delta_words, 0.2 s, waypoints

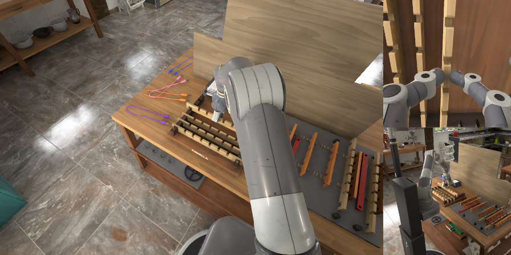R 146 750 619, 4 100 6, 54 -7 84, 4, tips 0 -15 175, 30 94 176, 0 13 177, -30 108 170. Base. Camera 872, 0 81 59, 100 0 0

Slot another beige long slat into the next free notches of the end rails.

R right 0 tipaway 1 close 4t500513494i500500500m500480490r500500499 B500500500
